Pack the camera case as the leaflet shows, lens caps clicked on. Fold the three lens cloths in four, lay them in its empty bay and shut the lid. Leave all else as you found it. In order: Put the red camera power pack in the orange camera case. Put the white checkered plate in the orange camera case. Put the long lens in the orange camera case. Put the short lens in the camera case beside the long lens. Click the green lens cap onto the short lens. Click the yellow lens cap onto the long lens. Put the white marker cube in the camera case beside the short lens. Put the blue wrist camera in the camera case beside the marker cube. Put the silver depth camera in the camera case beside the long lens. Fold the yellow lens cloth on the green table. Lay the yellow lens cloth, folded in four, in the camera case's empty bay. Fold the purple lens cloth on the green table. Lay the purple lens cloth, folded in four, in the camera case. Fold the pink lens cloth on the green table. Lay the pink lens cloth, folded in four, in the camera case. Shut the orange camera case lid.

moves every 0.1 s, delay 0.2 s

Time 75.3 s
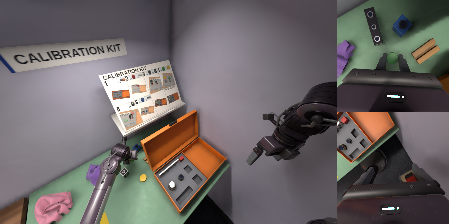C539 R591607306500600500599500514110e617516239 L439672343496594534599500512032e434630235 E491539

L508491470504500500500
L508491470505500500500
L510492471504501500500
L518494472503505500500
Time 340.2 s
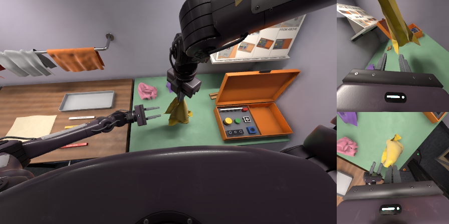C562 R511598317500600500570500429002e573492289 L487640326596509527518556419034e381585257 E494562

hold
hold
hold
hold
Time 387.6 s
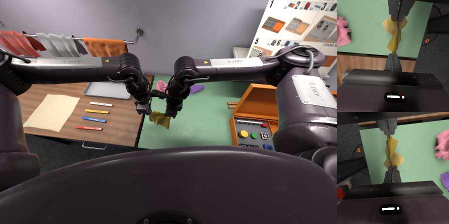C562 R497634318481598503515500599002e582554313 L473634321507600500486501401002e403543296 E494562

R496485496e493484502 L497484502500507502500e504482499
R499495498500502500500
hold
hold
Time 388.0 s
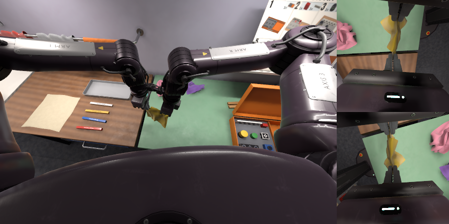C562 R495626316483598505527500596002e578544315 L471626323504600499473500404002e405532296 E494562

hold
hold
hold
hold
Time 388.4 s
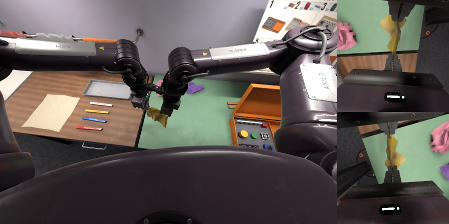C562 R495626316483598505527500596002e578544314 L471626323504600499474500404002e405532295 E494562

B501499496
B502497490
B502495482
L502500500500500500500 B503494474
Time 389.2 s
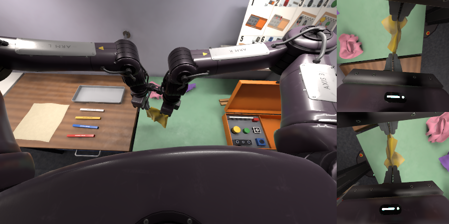C562 R495626316483598505527500596002e577544315 L471626323504600499474500404002e404532294 E494562

B508485441
B509484436
B509483432
B509482428
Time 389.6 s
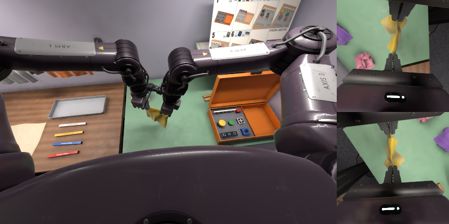C562 R495626316483598505527500596002e576544316 L471626323504600499474500404002e403532293 E494562

B510480424
B510480422
B510479420
B511479418
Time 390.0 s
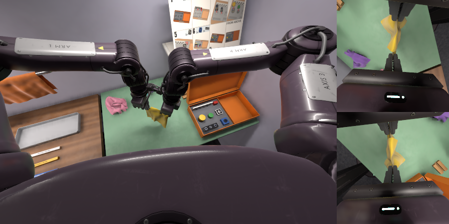C562 R495626316483598505527500596002e575544316 L471626323504600499474500404002e402532292 E494562

B511479417
B510479418
B510479418
B511480420
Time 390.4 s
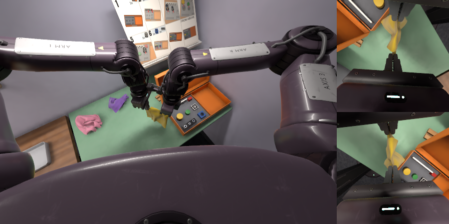C562 R495626316483598505527500596002e574544316 L471626323504600499474500404002e402532291 E494562

B510480422
B510481425
B509482429
B509483433
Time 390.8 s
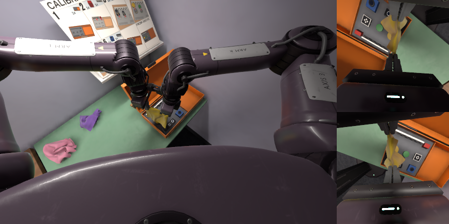C562 R495626316483598505527500596002e575544315 L471626323504600499474500404002e402532292 E494562

B508484437
B508486442
B507487448
B506488455
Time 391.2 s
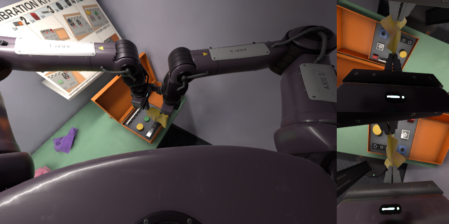C562 R495626316483598505527500596002e575544315 L471626323504600499474500404002e402532292 E494562

B505490462
B505492469
B504494476
B502496483
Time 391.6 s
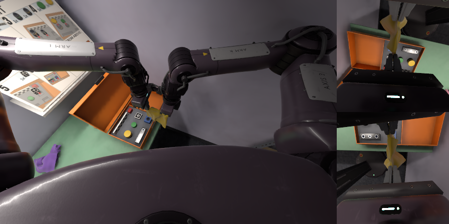C562 R495626316483598505527500596002e576544315 L471626323504600499474500404002e403532294 E494562

B501498490
hold
hold
hold
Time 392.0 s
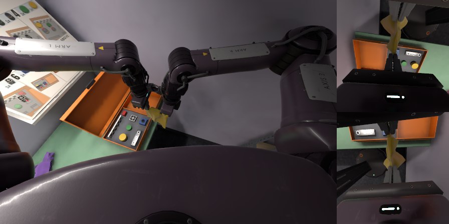C562 R495626316483598505527500596002e578544314 L471626323504600499474500404002e404532295 E494562

hold
hold
hold
hold
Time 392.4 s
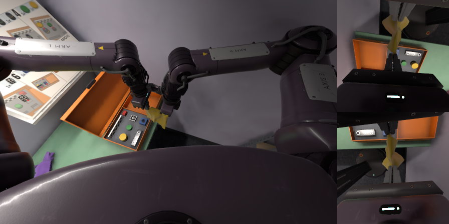C562 R495626316483598505527500596002e579544314 L471626323504600499474500404002e405532296 E494562

hold
R486501492e485493505 L486502492
R472504485500501500500e467489508 L472504486500501500500
R465505482 L466505483
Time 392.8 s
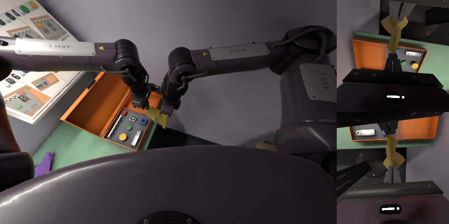C562 R494626316483598505527500596002e578544314 L471626323504600499474500404002e405532295 E494562

R466504481500501500500 L465505482500502500500
R467503483 L467503484e476499479
R469505483500501500500 L469505484500501501500
R470505483500502500500 L470505484500501501500
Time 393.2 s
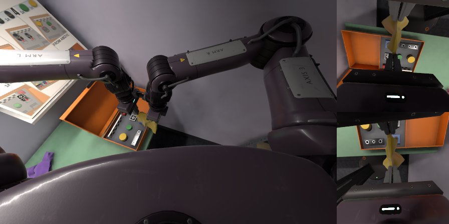C562 R480627309483598505528500596002e564541318 L457628316505600499472500404002e394533287 E494562

R469504483 L469505484500502501500
R468504483500501501500 L468504484
R468504482 L468504483500501501500
R469504482500501500500 L468504483500501501500
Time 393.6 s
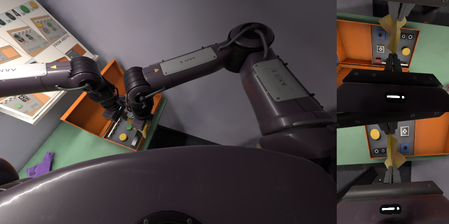C562 R466631302483598505530500595002e547544318 L442631309504600499470500405002e382535276 E494562

R472506485 L471506485
R484514494 L484514494500501501500
R498521503501501501500 L498522503e503504509
R505525508 L505525509e507504517
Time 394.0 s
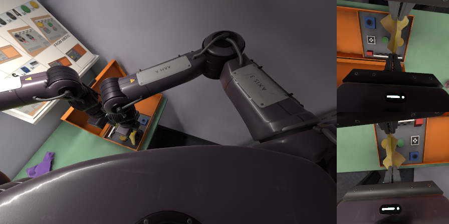C562 R453634296484599505531500595002e533547316 L429634303503600499469500405002e374539262 E494562

R507524510 L506523511e507507516
R507513516 L507513515e507502516
R507503520 L507502519
R505498513 L506498513
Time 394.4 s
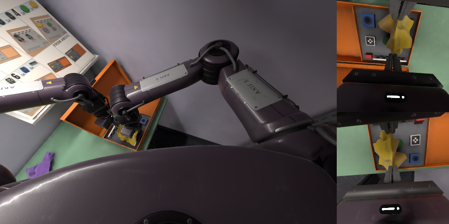C562 R454644299483598506532500595002e532552315 L430644307502600498468499405002e376541267 E494562

R503499504
hold
hold
hold
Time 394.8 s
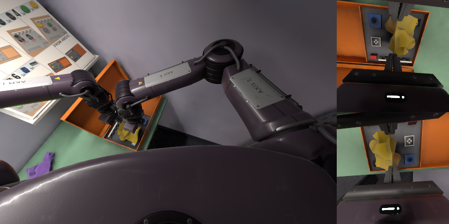C562 R455644304483598506532500595002e535552316 L432645312502600499468500405002e379541272 E494562

L501499500
R502499499
R503499499
hold
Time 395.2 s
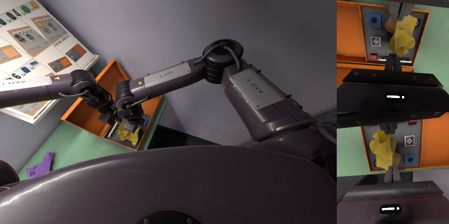C562 R455644305483598506532500595002e535553316 L432645312503600499468500405002e379541272 E494562

hold
hold
hold
R504498510 L504498510
R508497521 L508497520
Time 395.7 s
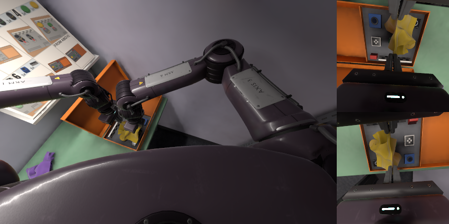C562 R456644304483598506532500595002e535552316 L432645312503600499468500405002e379541272 E494562

R510496525499500500500 L510496525500500500500
R510498525 L510497524
R509503524 L510502523
R508508522 L509508522
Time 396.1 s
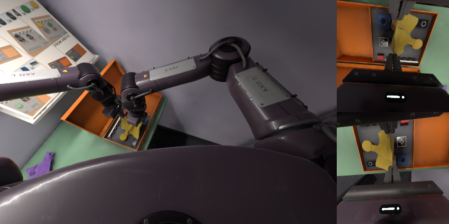C562 R458643313483598505532500595002e539552317 L435644321503600499468500405002e383540277 E494562

R509510522 L508510523e517504519
R509511523 L509510523501500499500e518504518
R509510521501500500500 L508509521
R507509518502500500500 L507509518502500500500
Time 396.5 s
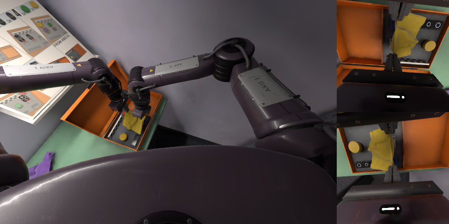C562 R462647324483598505532500595002e543552318 L438647332503600499468500405002e390542285 E494562

R507509516503500500500 L507508516503500500500
R507509515503500499500 L507509516503500499500
R507509516 L507509517503500499500
R506508515502500500500 L506508515
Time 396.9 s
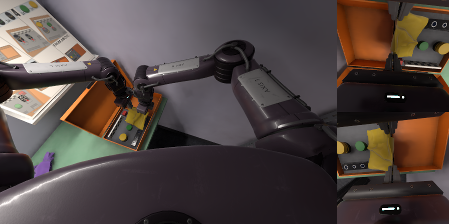C562 R465651332484598508532498595002e544554317 L441651340504600501468503405002e395544290 E494562

R505505510 L504504509502500500500
hold
hold
hold
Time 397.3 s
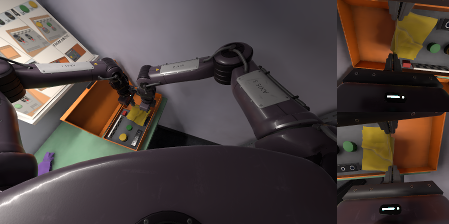C562 R466654337484598510532496595002e544555317 L443654345505600504468505405002e399547293 E494562

hold
hold
L502499500
R501499499
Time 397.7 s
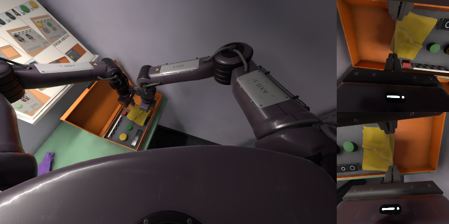C562 R466654337484598510531495595002e544555317 L443654345505600504468506405002e398547293 E494562

L502499499
hold
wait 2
R504504506501500499500 L503504506501500500500
R506509514503500499500 L505509513502500499500
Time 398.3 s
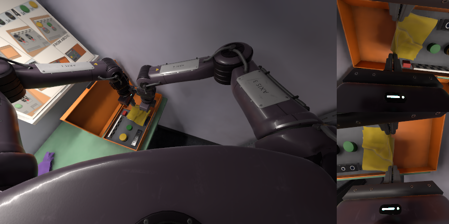C562 R466654337484598510532495595002e544555317 L443654345505600504468506405002e399547293 E494562

R507511517503500499500 L507511517503500499500
R507511516503500499500 L507511517503500499500
R507510515504500499500 L507510516503500499500
R507510515504500499500 L506510515503500500500
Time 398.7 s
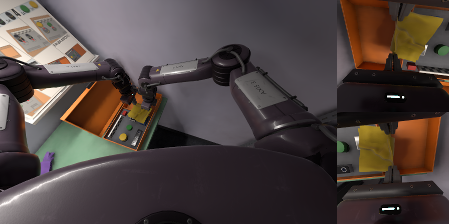C562 R468657343486598513531492595002e543557317 L445658350506600506469508405002e402549295 E494562

R506510515503500499500e493504498 L506510514503500500500
R506510514503500500500e492504499 L505510513503500499500
R506510513503500500500 L505510513503500499500
R506510513503500499500 L505510513503500499500
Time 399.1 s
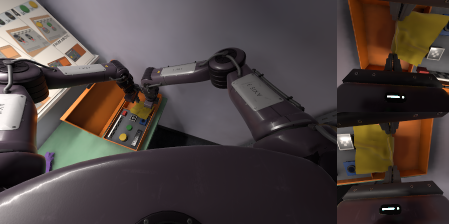C562 R470663350487598517531487594002e541559316 L447663357507599510469512406002e407553298 E494562

R506510513503501499500 L506510513503500500500
R506510513503500499500 L506510513503500500500
R506510513503500499500 L505511513504500499500
R506511512503500499500 L505510513504500498500
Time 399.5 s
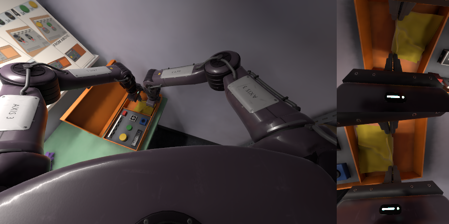C562 R472667356489597521531483593002e540561316 L449668364508599514469516406002e411558300 E494562

R505511512504500499500 L505510512504500499500
R505509511504500499500 L505509511504500499500
R504505506 L503505506
hold
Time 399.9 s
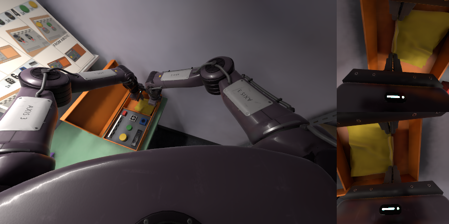C562 R474672362490596526531478593002e537565314 L451673370510598519469521407002e416562301 E494562

R501500499501500500500 L501499499
hold
hold
hold
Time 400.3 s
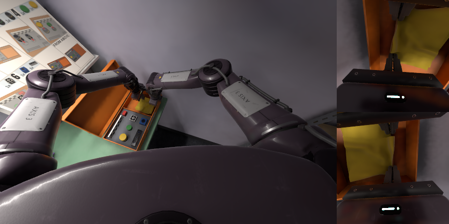C562 R475674364491596528530476592002e536566314 L452674372510597521469523408002e417564301 E494562

hold
L500499498
hold
R501499499
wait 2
R502498500500500500512 L501498499501500500512
R502496500 L501496500502500500500e502497501
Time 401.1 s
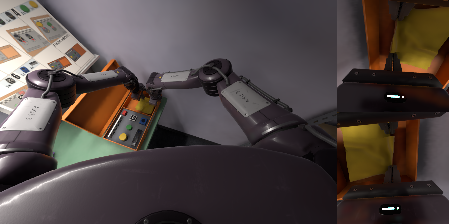C562 R475674364491596528530476592002e537566314 L452674372511597521469523408002e417564301 E494562

L501496500
hold
hold
hold
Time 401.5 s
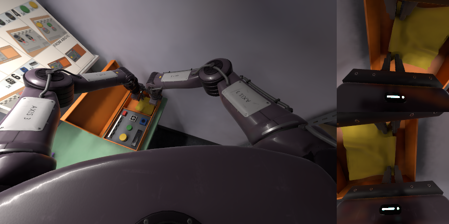C562 R475673364491596528530476592014e537566314 L452674372511597523469525408014e416563301 E494562

hold
hold
hold
R501499498
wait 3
R503497503504501499503 L502498502504500499503
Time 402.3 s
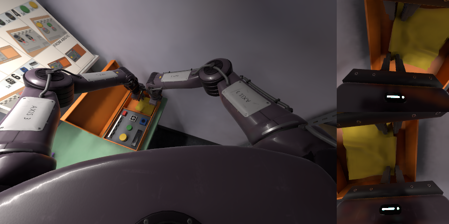C562 R475674364491596528530476592014e537566314 L452674372511597523469525408014e416563301 E494562

R504495506508501498503 L503496506507500498500
R504495507509500498503 L503495507508501498500
R503494507508500498504 L503493506508501498504
R503486504505500499500 L503486503
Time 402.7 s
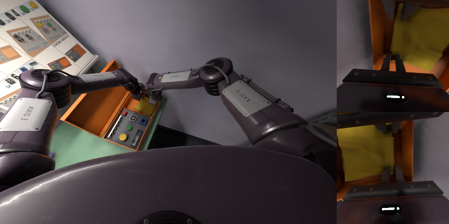C562 R476672366493593535531468590017e537565314 L453673374512595529470531410017e414563300 E494562

R501477500501500500506 L501477500501500499506
R500472495498500501500e506482504 L499472495498499501500
R499471490495500501500e505482504 L498471490495499502500
R498471489494500502500e507482503 L498470489494500502500
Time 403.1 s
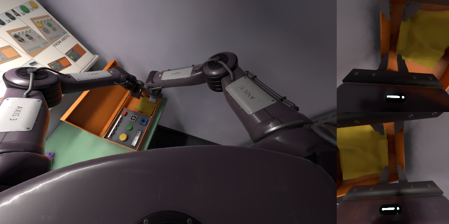C562 R476665368494591540530464588024e539562315 L453666375514593534470536412024e410560299 E494562

R497472488493500502506 L497471488493500502506
R497473487493500502500 L497473487493500502500
R497476485493500502500 L497477485492500503500
R497476485493500503500 L496476485492500503500
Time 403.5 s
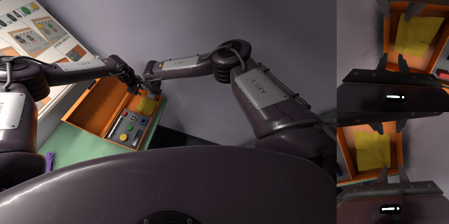C562 R475654363491595531531473591030e542554317 L452654371511596525469528409030e407552298 E494562

R496477485492500503500 L497476484492500503500
R496477485492500502500 L496477484492500503500
R497478485493500502500 L496479485493500502500
R499486491496500502500 L498486491496500501500
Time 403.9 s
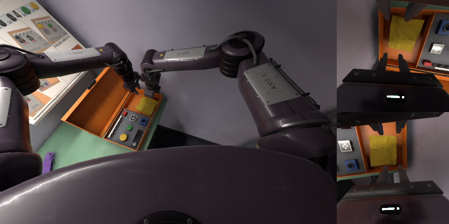C562 R473644357487597521532484593030e546549318 L450644365507599514469515406030e407545298 E494562

R500496496
R501500499
L501500499
hold
